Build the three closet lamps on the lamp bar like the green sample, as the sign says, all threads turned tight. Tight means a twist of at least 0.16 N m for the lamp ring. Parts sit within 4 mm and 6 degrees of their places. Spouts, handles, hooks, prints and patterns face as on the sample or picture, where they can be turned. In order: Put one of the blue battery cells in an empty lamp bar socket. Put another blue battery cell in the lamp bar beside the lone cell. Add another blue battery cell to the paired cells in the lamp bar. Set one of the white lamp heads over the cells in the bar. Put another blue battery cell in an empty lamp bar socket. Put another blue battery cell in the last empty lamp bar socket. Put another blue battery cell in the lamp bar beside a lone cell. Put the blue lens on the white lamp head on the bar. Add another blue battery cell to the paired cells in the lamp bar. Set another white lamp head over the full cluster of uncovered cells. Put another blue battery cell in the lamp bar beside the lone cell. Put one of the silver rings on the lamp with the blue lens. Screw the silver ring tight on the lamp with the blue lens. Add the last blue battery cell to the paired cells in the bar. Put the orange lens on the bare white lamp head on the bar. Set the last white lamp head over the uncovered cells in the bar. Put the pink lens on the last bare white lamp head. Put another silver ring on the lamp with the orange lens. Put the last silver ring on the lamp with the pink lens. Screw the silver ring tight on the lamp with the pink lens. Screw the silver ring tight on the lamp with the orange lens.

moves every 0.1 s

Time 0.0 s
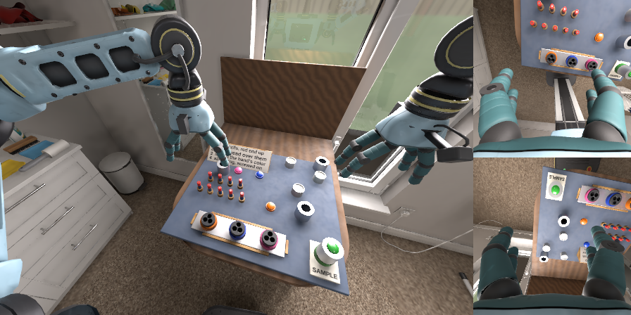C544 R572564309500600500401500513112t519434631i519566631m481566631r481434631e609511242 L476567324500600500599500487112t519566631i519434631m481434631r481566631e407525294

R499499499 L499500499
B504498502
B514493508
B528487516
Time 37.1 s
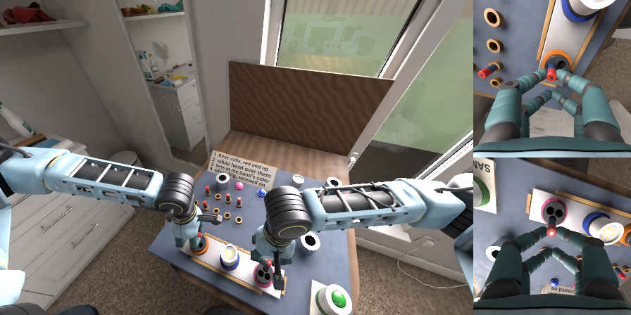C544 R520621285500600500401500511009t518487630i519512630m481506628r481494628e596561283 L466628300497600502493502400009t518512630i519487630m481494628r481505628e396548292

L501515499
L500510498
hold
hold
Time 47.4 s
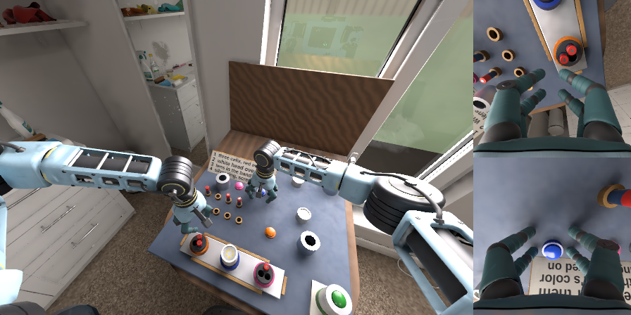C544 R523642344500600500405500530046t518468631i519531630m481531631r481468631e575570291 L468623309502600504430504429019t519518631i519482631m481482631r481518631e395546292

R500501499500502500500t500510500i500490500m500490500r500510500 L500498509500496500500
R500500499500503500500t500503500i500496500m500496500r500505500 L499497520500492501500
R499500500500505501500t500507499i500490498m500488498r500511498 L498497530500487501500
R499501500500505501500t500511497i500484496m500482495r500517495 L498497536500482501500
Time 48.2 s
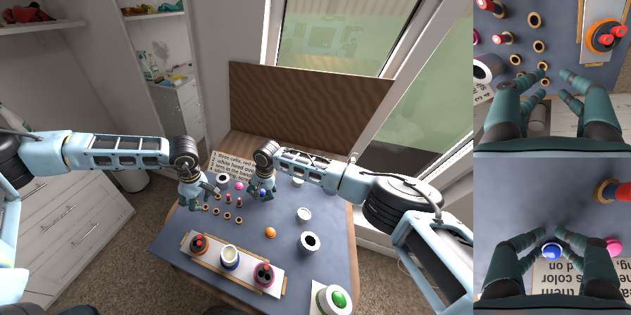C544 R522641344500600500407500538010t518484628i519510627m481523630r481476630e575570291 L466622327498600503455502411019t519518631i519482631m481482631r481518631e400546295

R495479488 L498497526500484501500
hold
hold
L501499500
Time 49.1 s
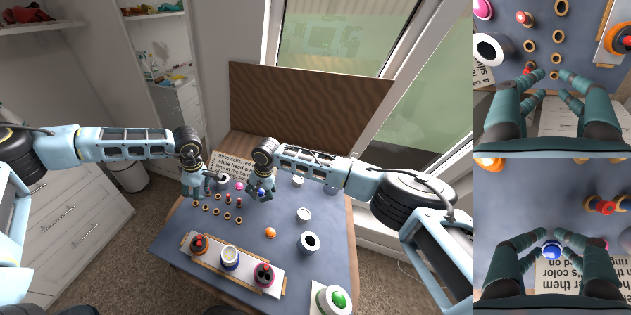C544 R520636340500600500408500538009t518484628i519510627m481523630r481476630e577567290 L466622334497600502470501405019t519518631i519482631m481482631r481518631e403546297

R477484451500502500500 L499503521500484501500
R470479437 L499506523500482501500
R465476428500503500500e501493501 L499511522500480501500
R464475424e495492503 L499516519500481501500
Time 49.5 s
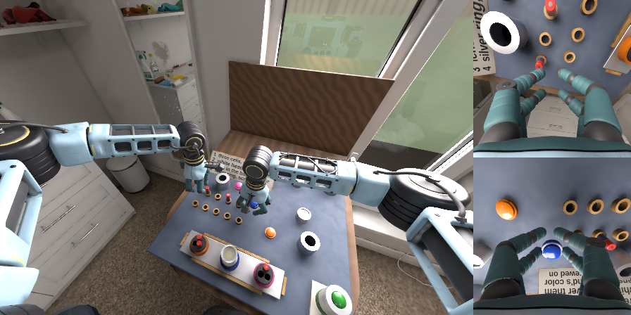C544 R511630322500600501408500540009t518484628i519510627m481523630r481476630e580565290 L465623342496600500489500401019t519518631i519482631m481482631r481518631e407547300

R463475423499503500500e489492505 L500523514500485501500
R464476424e482495506 L500525510501489501500
R465477426498502500500e476497507 L500522505
R468481433499502500500e471499507 L500516502
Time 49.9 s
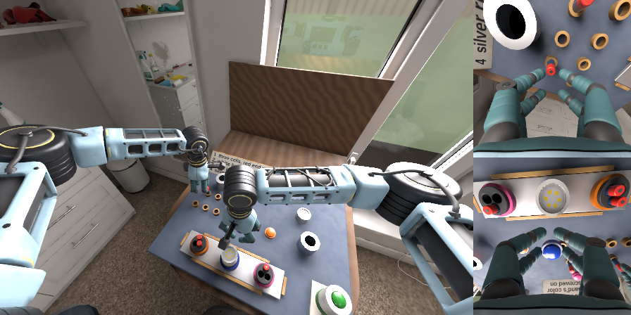C544 R499623298500600501410500543009t518484628i519510627m481523630r481476630e575563292 L465631346495600499504500400019t519518631i519482631m481482631r481518631e411551302

R476491447e474502505
R483501463e480504503 L500504499
R492507480e489505501 L501501500500500500500
R497507491e496505500 L501500500
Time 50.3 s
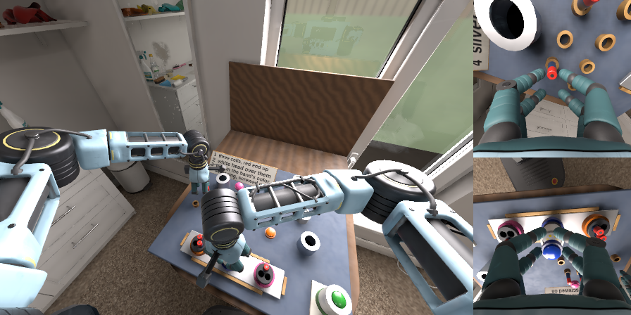C544 R492621284500600501410500544009t518484628i519510627m481523630r481476630e568564293 L465634347495600500504500400019t519518631i519482631m481482631r481518631e411552303

Re500502500
hold
hold
R500502499
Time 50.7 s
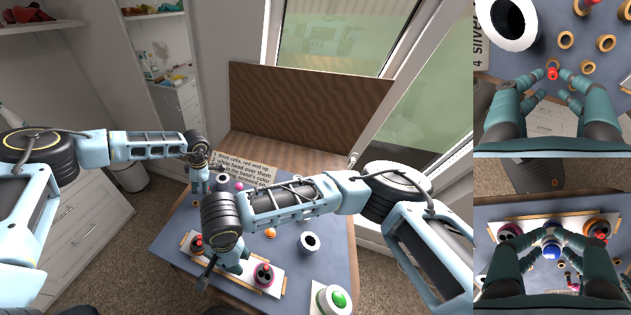C544 R492622283500600500410500544009t518484628i519510627m481523630r481476630e567564293 L465634347495600500504500400019t519518631i519482631m481482631r481518631e411552303

R501505499
R501506499
R501506499
hold
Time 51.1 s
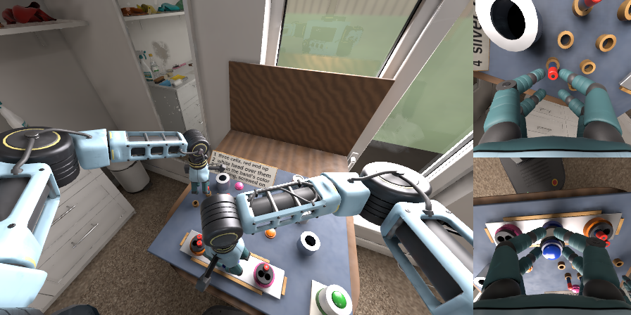C544 R492624283500600500410500544009t518484628i519510627m481523630r481476630e567565293 L465634347495600500504500400019t519518631i519482631m481482631r481518631e411552303

hold
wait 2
R501499499500502500500t500498501i500502501m500488497r500512497 L501499498500498500500t500496500i500505500m500505500r500496500
R501499499500504500500t500491502i500512502m500498499r500502499 L501499498500497500500
R500499499500506500500t500482503i500523504m500510501r500491501 L501499498500496500500t500496500i500505500r500495500
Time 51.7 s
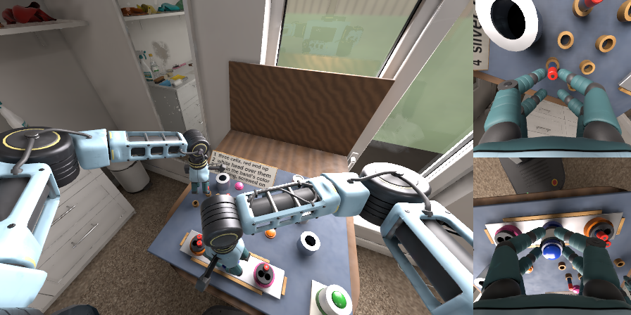C544 R492624283500600500411500546014t518482629i519512628m481524630r481476630e568565293 L465634347495600500506500400013t519515631i519485631m481485631r481516631e411552303

R501498500500506500500t500481502i500525503m500513501r500487501 L501499498500495500500i500501500m500501500r500498500
R504489502m500514501r500486501 L501500498500495500500t500496499i500507498m500506498r500495498
R512479506m500508500r500492500 L501497498500495500500t500493497i500513494m500511495r500490495
R529477515 L501485498t500490495i500517492m500515493r500486493
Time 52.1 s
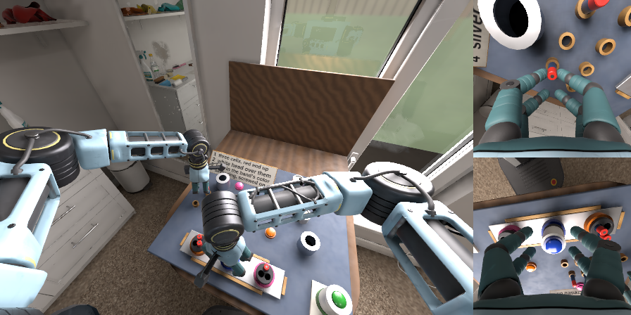C544 R493621284500600500414500550056t518464631i519535631m481537631r481463631e569564293 L465634346495600499511500401010t519513631i519487631m481491630r481510629e411552303

R547483525 L501471495r500489495
R561495533500499500500 L500461480t500490496i500516493r500491497
R567505537 L500459462m500508497
R569511537500498500500 L498468445e474481482
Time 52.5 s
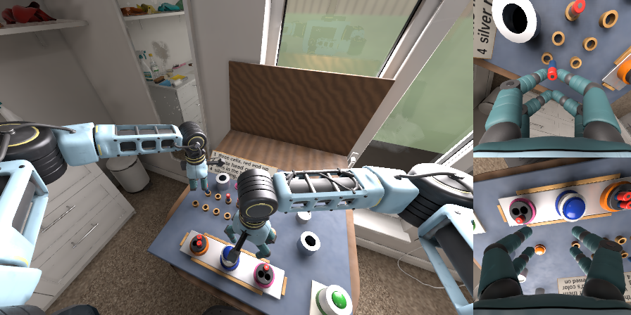C544 R510618294499600500413500550058t518463631i519537631m481537631r481463631e586562288 L465623341495600499513500401008t519513630i519488631m481494628r481506628e407547300

R569513538 L496478434
R569514538500498499500 L495486428499499501500
R570514539e540498468 L496490427
R570515539501498499500e532496471 L496492427
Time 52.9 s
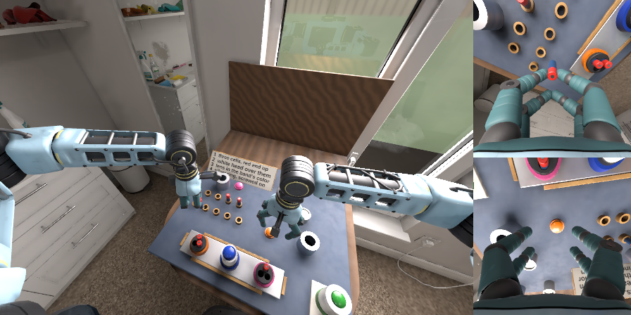C544 R532623307499600499412500548058t518463631i519537631m481537631r481463631e603562278 L464617320495600500513501401008t519513630i519488631m481494628r481506628e397544293

R569515538 L496493429
R563515535 L497494439499500500500
R553516529 L498496453
R537516520 L498501472
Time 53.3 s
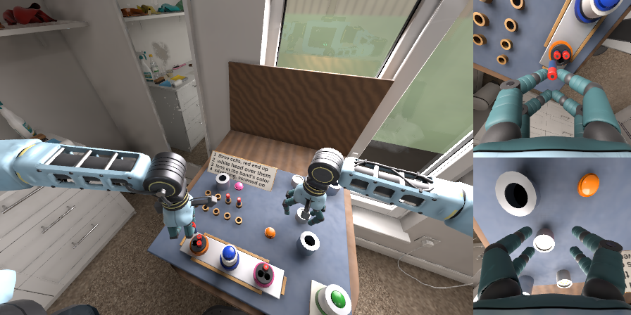C544 R553628319499600500412499547058t518463631i519537631m481537631r481463631e611562270 L463615300495600500513501401008t519513630i519488631m481494628r481506628e392544288

R522515512500499499500 L499506486
R510511505 L499508494
L500507497
hold
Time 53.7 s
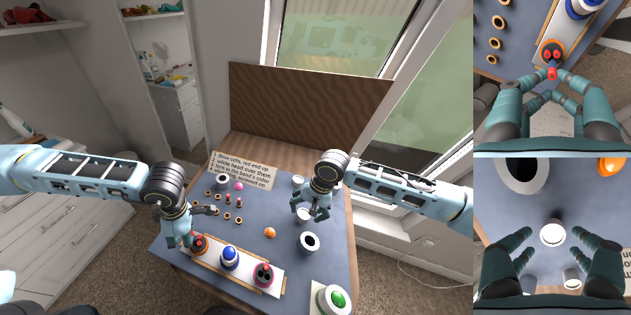C544 R559632322500600499411500546058t518463631i519537631m481537631r481463631e611563268 L462617296495600499513500401008t519513630i519488631m481494628r481506628e391545288

L500502499
hold
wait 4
R499499499
R498499499 L499500499
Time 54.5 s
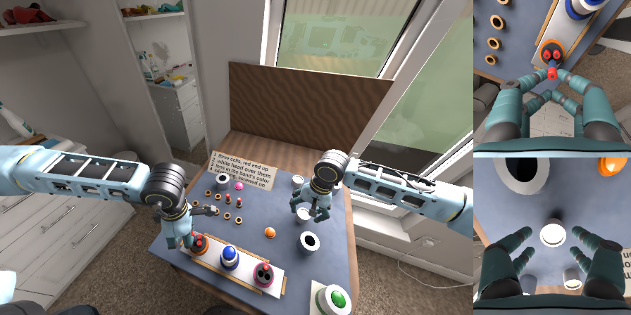C544 R559632322500600500411500546058t518463631i519537631m481537631r481463631e611563268 L463618296495600499513500401008t519513630i519488631m481494628r481506628e392545288

hold
hold
hold
hold
L499504499
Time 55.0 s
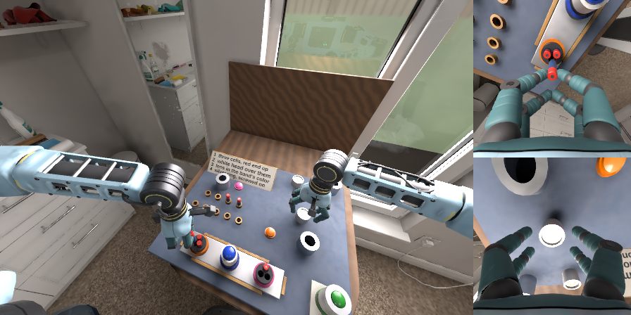C544 R558632322500600500411500546058t518463631i519537631m481537631r481463631e611563269 L462618296495600499513500401008t519513630i519488631m481494628r481506628e391545288

L498509500
L498513500
L498514500
L499515499
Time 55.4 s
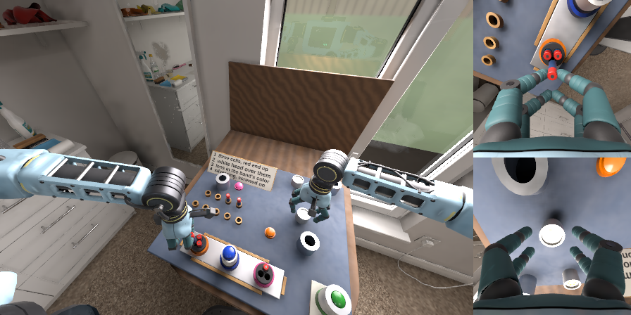C544 R558632322500600500411500546058t518463631i519537631m481537631r481463631e611563269 L462622296495600499513500401008t519513630i519488631m481494628r481506628e391547288

L500515499
L500517499
L500519499
L500518499
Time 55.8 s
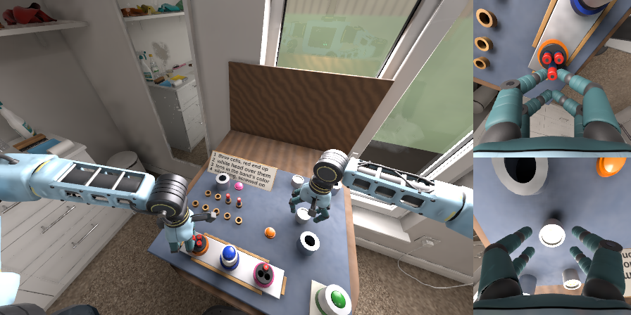C544 R558632322500600500411500546058t518463631i519537631m481537631r481463631e611563269 L462627297495600499514500401008t519513630i519488631m481494628r481506628e392549289

L500516499e503503504
L500510499
hold
L500501499
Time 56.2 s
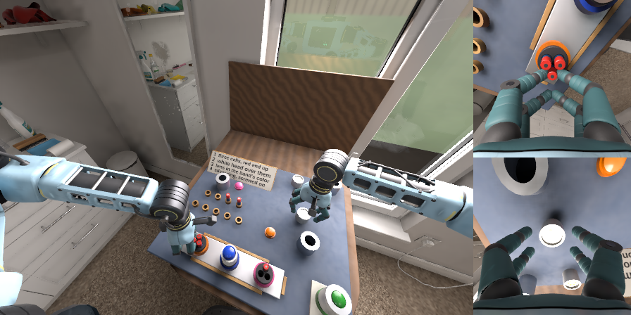C544 R558632322500600500411500546058t518463631i519537631m481537631r481463631e611563269 L462631297495600499513500401008t519513630i519488631m481494628r481506628e393550290

hold
hold
R500504499t500505500i500495500m500495500r500505500 L500499499t500495498i500508497m500504498r500496498
R500509499 L500498499t500501500i500501500m500499500r500499500
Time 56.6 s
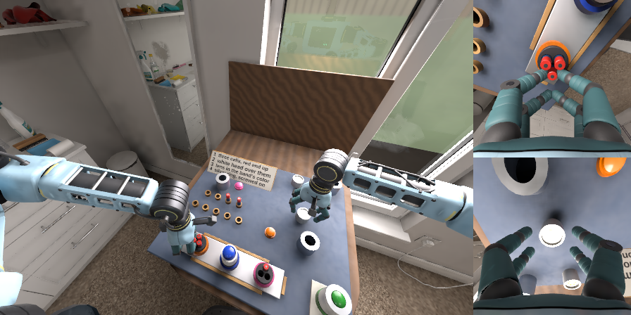C544 R558632322500600500411500546057t518464631i519536631m481537631r481463631e611563269 L462631297495600499513500401009t519513630i519488631m481494628r481506628e393550290

R500514499t500505500i500495500m500495500r500505500 L500497499t500502500i500498500m500498500r500502500
R500517499t500505500i500495500m500495500r500505500 L500495500t500504500i500496500m500496500r500504500
R500516499t500505500i500495500m500495500r500505500 L500486506t500510500i500489500m500487501r500513501
R499512499t500505500i500495500m500495500r500505500 L499476516t500523500i500477499m500474502r500526502
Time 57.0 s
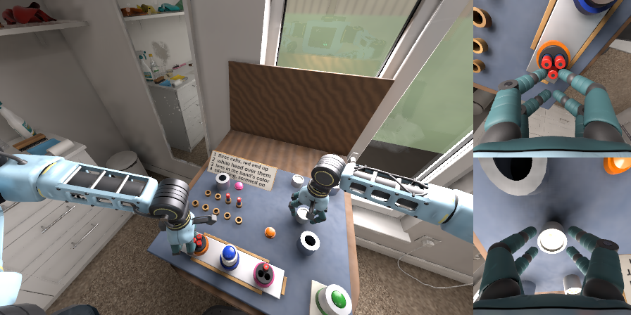C544 R559637322500600499411500546044t518470631i519530631m481531631r481469631e611565269 L462630297495600499513500401018t519518630i519483631m481489629r481511629e393549290

R499507499501499500500t500505500i500495500m500495500r500505500 L498472537t500525501i500473500m500469502r500531502
R500503499501497500500t500505500i500495500m500495500r500505500 L497473557500500499500i500480500m500475501r500525501
R500500499501495500500t500505500i500495500m500495500r500505500 L497477573
R500500500500495500500t500505500i500495500m500495500r500505500 L497480580501500498500r500507500e516491513
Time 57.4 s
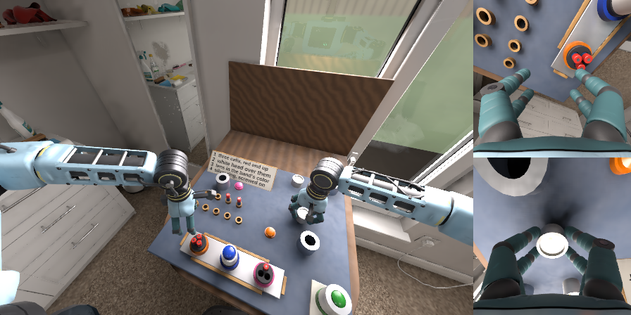C544 R559639322500600500410500544033t518476631i519525631m481526631r481474631e611566269 L461621313495600499513499401067t519542631i519459631m481460631r481540631e394546290

R500499500500495500500t500505500i500495500m500495500r500505500 L497483583501500498500i500498500
R498498499500495500500t500499500i500499500m500499500r500505500 L497484584
R491490496t500501500i500499500m500499500r500501500e497494505 L497484584502500498500
R479482493t500505498i500493498m500492498r500506498 L497484583502500498500
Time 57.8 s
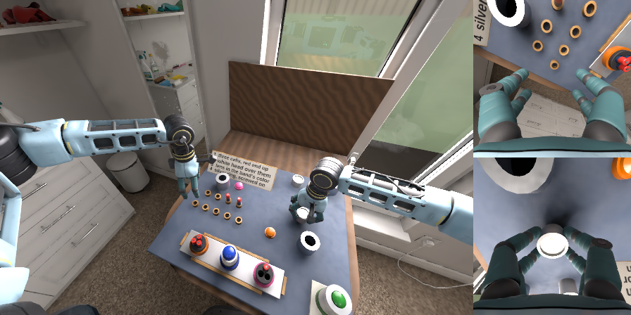C544 R558638322500600500408500539030t519477631i519524631m481524632r481478632e610565269 L460615341498600498514499401069t519543631i519458631m481458631r481542631e401544296

R457478487500500500500t500510497i500487496m500486496r500512496 L497485577502500498500
R438479482500501500500 L497488568
R424481478t500508498 L497491551502500499500
R419482476500502500500t500508498i500487496m500486496r500512496e457501536 L498494534
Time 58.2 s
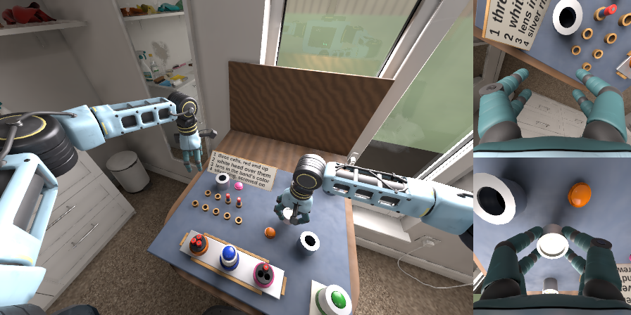C544 R540631317500600500408500539026t519479631i519522631m481523631r481479631e604564276 L459611364500600498514498401069t519543631i519457631m481458631r481542631e414546303

R418483475t500509497i500485495m500484494r500514495e451499536
R418483475500502501500t500510497i500484495m500483494r500515495 L499498506
R418483475500502501500
R417483475499502501500t499510497 L500500500
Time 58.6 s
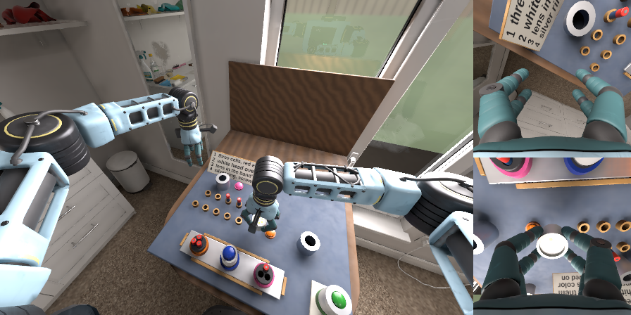C544 R513626309501600500409500541025t519480630i519521631m481522631r481479631e586564288 L459610369500600500514500401069t519543631i519457631m481458631r481542631e417546305

R417484476500502501500
R418484476500502501500e427498515
R420485476e425494509
R426486477500502501500
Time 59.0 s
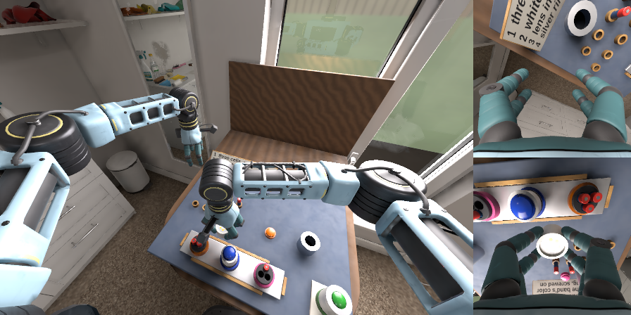C544 R486621302501600500410501543025t519480630i519521631m481522631r481479631e562564294 L459611369500600500514500401069t519543631i519457631m481458631r481542631e418546305

R442494482
R460503488
R479508493
R492509497
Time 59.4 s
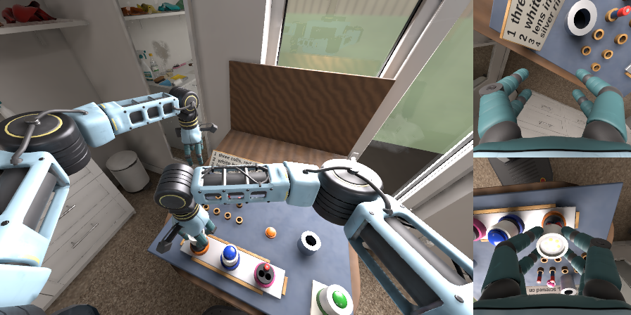C544 R470620297501600500410501544025t519480630i519521631m481522631r481479631e547563293 L459610369500600500514500401069t519543631i519457631m481458631r481542631e418546305

Rt499508498i500487496m500486496r500513496
Rt499506499i500490497m500489497r500511497
L500499498
Rt499507498
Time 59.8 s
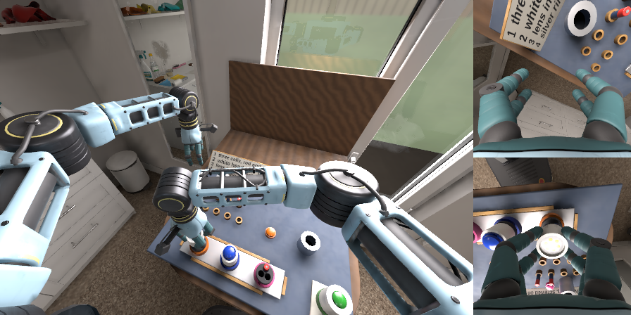C544 R469621297500600500410500544026t519479631i519521631m481522631r481479631e546564293 L459610369500600500514500401069t519543631i519457631m481458631r481542631e418546305

R501500499
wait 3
R502500499 L502499498
hold
hold
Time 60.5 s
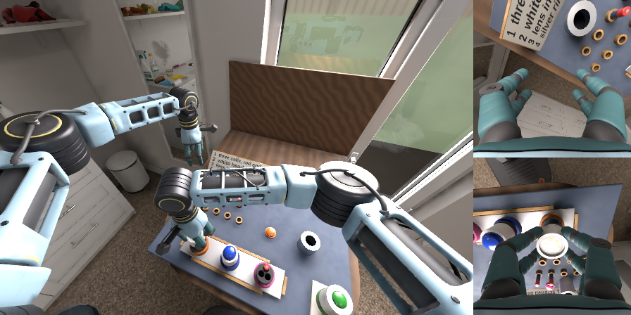C544 R470622297500600500410500544025t519479631i519521631m481522631r481479631e546564293 L459610369500600500514500401069t519543631i519457631m481458631r481542631e418546305

hold
hold
R501502498
R501505498
R502511498
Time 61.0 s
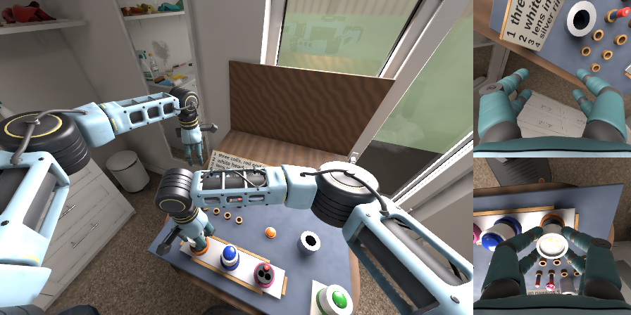C544 R470623297500600500410500544025t519479631i519521631m481522631r481479631e546564293 L459610369500600500514500401069t519543631i519457631m481458631r481542631e418546305

R502516499
R501517499
R501515499
hold
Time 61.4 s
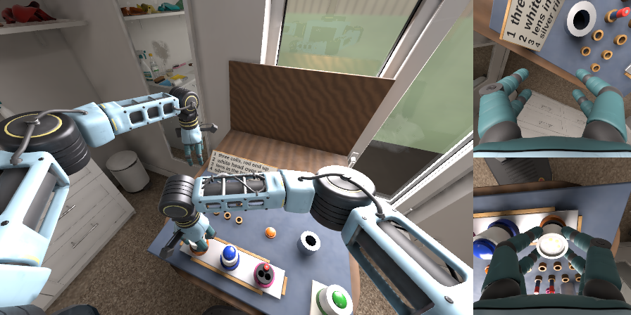C544 R470628297500600500410500544025t519479631i519521631m481522631r481479631e546567292 L459610369500600500514500401069t519543631i519457631m481458631r481542631e418546305

R501504499
R501501499
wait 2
R501499499t500505499i501493498m501491498r501508498
R501498499t500502499i500497499m500497499r500503499
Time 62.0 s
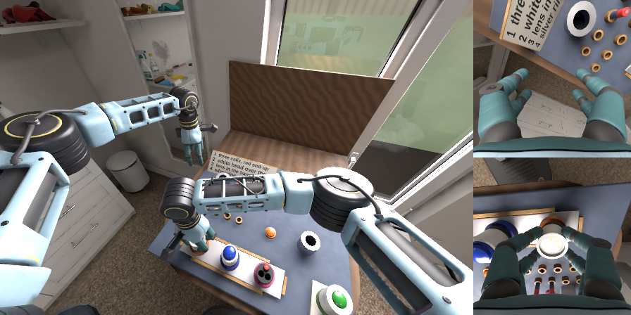C544 R470629297500600500410500544026t519479631i519521631m481522631r481479631e546567292 L459610369500600500514500401069t519543631i519457631m481458631r481542631e418546305

Rt500499500i500501500m500501500r500499500
R501495499t500497500i500503500m500503500r500497500
R501484499t500495500i500505500m500505500r500495500
R504471502500501500500t500490500i500509500m500508500r500491500
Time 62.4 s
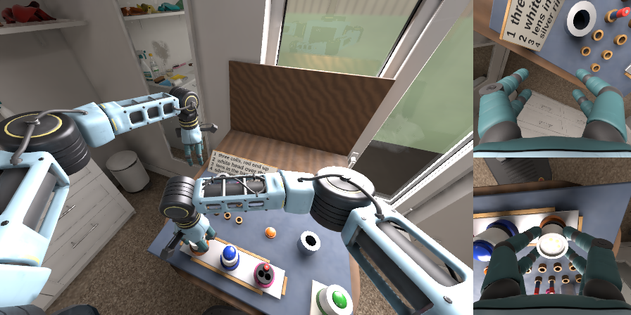C544 R470627297500600500410500544032t519476631i519524631m481525631r481476631e546567292 L459610369500600500514500401069t519543631i519457631m481458631r481542631e418546305

R515466514500506500500
R528470529500512500500t500496500i500504500m500503500r500496500
R539484541500517500500 L501499499
R545497548500520500500e536496502
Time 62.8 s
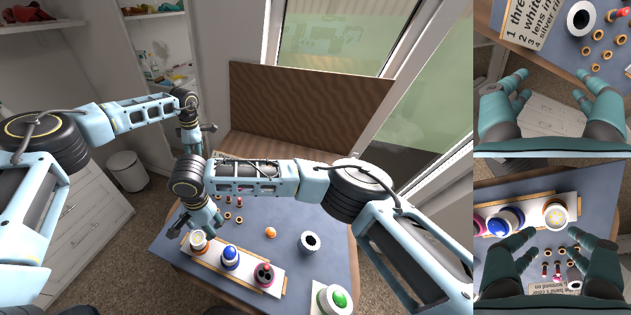C544 R477618305500600500416500554045t519469631i519530631m481531631r481469631e553563294 L460610369500600500514500401069t519543631i519457631m481458631r481542631e418546305

R548507551500522500500e535500500
R548510551501522500500e531500499
R548513551501522499500
R547516549501521499500
